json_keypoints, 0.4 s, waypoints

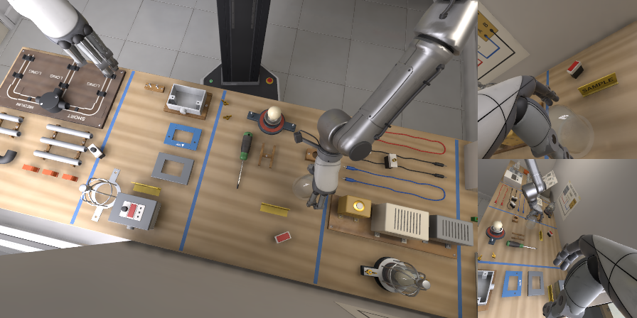R 513 -335 1240, 0 0 -100, 71 71 0, 68, tips 12 9 134, 26 92 135, 7 93 136, -11 44 71. L 740 187 921, 0 0 -100, -100 -2 0, 97, tips 9 6 134, 25 -108 136, 7 -108 135, -11 -43 71. Base. Camera 865 -52 1675, -27 2 -96, 2 100 2
{"right": {"points": [512.6, -334.6, 1360.3, 481.7, -365.8, 1240.3, 543.8, -303.7, 1240.4], "thumb": [11.7, 8.8, 133.8], "index": [26.1, 92.5, 135.5], "middle": [7.0, 93.0, 135.7], "ring": [-10.7, 43.6, 71.3]}, "left": {"points": [740.1, 186.8, 1041.1, 681.3, 185.4, 921.2, 798.2, 187.9, 920.9], "thumb": [9.4, 5.5, 134.1], "index": [25.1, -107.6, 135.8], "middle": [7.1, -107.7, 135.2], "ring": [-10.7, -43.2, 70.9]}, "base": [0.0, 0.0, 0.000]}

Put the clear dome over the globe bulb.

{"right": {"points": [512.6, -334.6, 1360.3, 481.6, -366.0, 1240.3, 544.0, -303.6, 1240.3], "thumb": [12.0, 8.1, 133.8], "index": [26.1, 92.6, 135.5], "middle": [7.0, 93.1, 135.7], "ring": [-10.8, 43.3, 70.6]}, "left": {"points": [740.1, 186.8, 1041.4, 687.6, 185.5, 921.6, 791.9, 187.8, 921.3], "thumb": [10.9, -0.5, 134.1], "index": [26.1, -100.9, 135.8], "middle": [7.0, -99.0, 135.2]}}
